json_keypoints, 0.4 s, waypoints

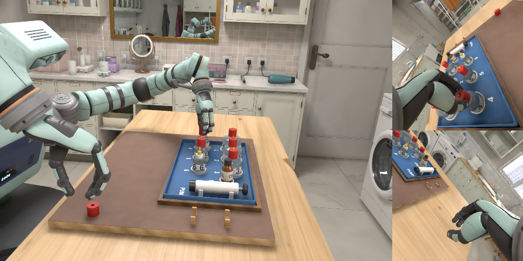R 524 -331 187, 0 0 -100, 97 25 0, 17, tips 12 25 104, 18 54 105, 3 54 105. L 612 239 97, 0 0 -100, -54 84 0, 19, tips 13 -23 104, 18 -55 105, 3 -53 106. Base. Camera 751 -708 425, -16 93 -33, 98 18 4
{"right": {"points": [523.8, -331.4, 307.2, 505.8, -335.8, 187.2, 541.4, -326.6, 187.1], "thumb": [12.2, 24.8, 104.4], "index": [17.6, 54.2, 105.3], "middle": [3.3, 54.1, 104.8]}, "left": {"points": [612.7, 239.2, 216.7, 601.8, 255.3, 96.7, 622.8, 222.8, 96.7], "thumb": [12.7, -22.8, 104.4], "index": [17.7, -55.0, 105.2], "middle": [3.4, -53.0, 105.5]}, "base": [0.0, 0.0, 0.000]}

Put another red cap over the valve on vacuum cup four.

{"right": {"points": [523.6, -331.3, 307.2, 505.7, -335.8, 187.2, 541.3, -326.5, 187.2], "thumb": [12.2, 24.9, 104.4], "index": [17.6, 54.2, 105.1]}, "left": {"points": [612.0, 238.8, 212.9, 605.2, 248.6, 92.9, 618.2, 228.5, 92.9], "thumb": [12.6, -26.8, 103.4], "index": [17.7, -52.5, 104.7], "middle": [3.4, -51.0, 105.0]}, "base": [-0.1, 0.0, 0.000]}
